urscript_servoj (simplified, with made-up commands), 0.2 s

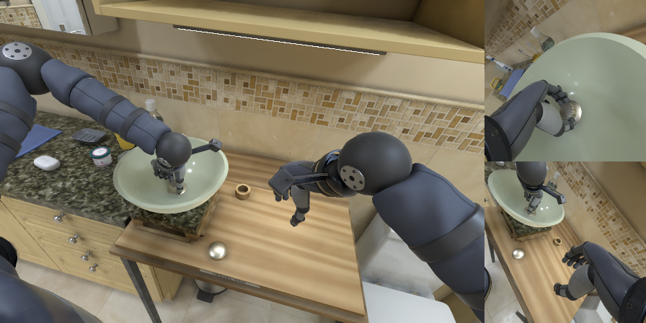R joints 115 65 -86 125 101 -70 21, 428 -178 1133, 1 0 -100, 73 68 1, 47, tips 15 15 124, 21 78 125, 4 78 125, -13 79 122, -27 80 110. L joints 120 26 -119 118 84 -93 140, 473 150 998, -1 0 -100, -58 -81 1, 32, tips 16 -23 124, 24 -70 125, 6 -70 125, -10 -40 66, -21 -39 60. Torso joints 670. Camera 107 -207 1481, 72 31 -62, 44 -89 7
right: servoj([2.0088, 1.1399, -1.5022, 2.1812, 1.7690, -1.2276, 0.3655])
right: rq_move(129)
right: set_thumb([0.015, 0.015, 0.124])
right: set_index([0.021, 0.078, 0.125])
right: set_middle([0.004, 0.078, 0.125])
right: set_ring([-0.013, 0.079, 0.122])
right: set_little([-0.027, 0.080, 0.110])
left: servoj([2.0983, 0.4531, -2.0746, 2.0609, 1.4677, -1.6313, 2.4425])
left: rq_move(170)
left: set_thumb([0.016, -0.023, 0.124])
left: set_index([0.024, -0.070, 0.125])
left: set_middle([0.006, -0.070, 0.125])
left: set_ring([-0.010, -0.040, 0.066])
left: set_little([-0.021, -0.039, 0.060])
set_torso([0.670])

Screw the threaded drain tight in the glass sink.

right: servoj([2.0079, 1.1382, -1.5032, 2.1827, 1.7660, -1.2265, 0.3683])
right: set_middle([0.004, 0.077, 0.125])
right: set_little([-0.027, 0.081, 0.110])
left: servoj([2.1310, 0.6091, -2.1040, 2.2173, 1.2315, -1.4239, 2.0709])
left: rq_move(218)
left: set_thumb([0.020, -0.065, 0.106])
left: set_index([0.022, -0.049, 0.118])
left: set_middle([0.005, -0.049, 0.116])
left: set_ring([-0.010, -0.040, 0.063])
left: set_little([-0.021, -0.039, 0.057])
